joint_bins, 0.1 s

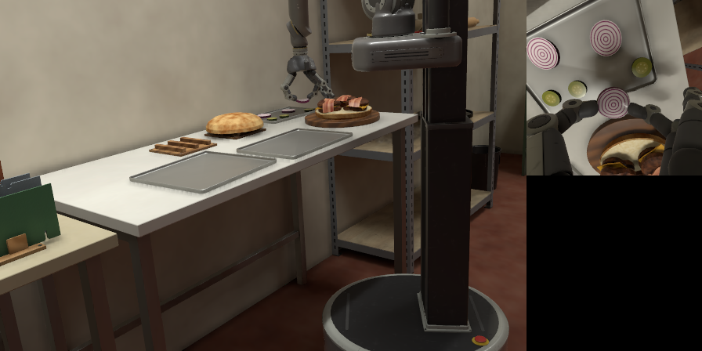R joints 38 56 -29 90 23 50 53, 381 -514 917, 1 0 -100, -86 -50 -1, 45, tips 0 -37 158, 30 116 164, 0 31 160, -30 117 163. Torso joints 883. Base. Camera 135 1706 1252, 18 -94 -28, -98 -17 -8

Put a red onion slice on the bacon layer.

130 119 129 141 127 123 119 69 128 128 128 128 128 128 128 128 128 128 128 128 128 128 128 128
